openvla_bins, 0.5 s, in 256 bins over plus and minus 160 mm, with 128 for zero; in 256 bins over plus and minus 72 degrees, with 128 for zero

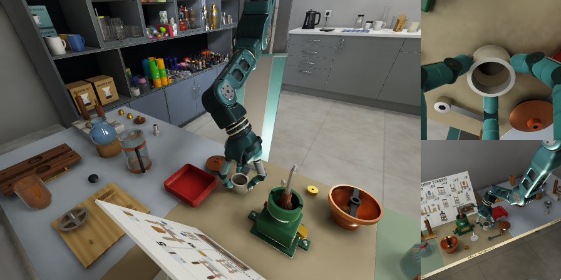R 85 113 556, 3 83 56, -83 -30 48, 48, tips 0 -32 152, 28 16 152, -28 16 152. Base. Camera 447, -3 -82 -56

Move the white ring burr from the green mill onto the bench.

128 128 128 128 128 128 107 128 120 129 136 133 129 120 133 129 128 128 128
